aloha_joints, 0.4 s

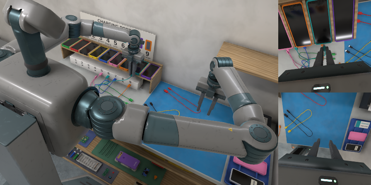R joints 95 77 -90 111 93 -94 35, 499 -490 1097, 0 0 -100, -1 -100 0, 40. L joints 88 10 -99 72 91 -80 62, 685 3 983, 0 0 -100, 0 -100 0, 11. Torso joints 807. Base. Camera -280 -501 1839, 66 31 -68, 47 -88 6
[1.535, 0.177, -1.736, 1.260, 1.590, -1.396, 1.083, 0.08, 1.658, 1.341, -1.572, 1.940, 1.615, -1.643, 0.606, 0.31, 0.807, 0.000, 0.000, 0.000]

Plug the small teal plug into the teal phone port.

[1.534, 0.166, -1.733, 1.228, 1.586, -1.395, 1.062, 0.00, 1.658, 1.341, -1.572, 1.940, 1.615, -1.643, 0.606, 0.31, 0.807, 0.000, 0.000, 0.000]
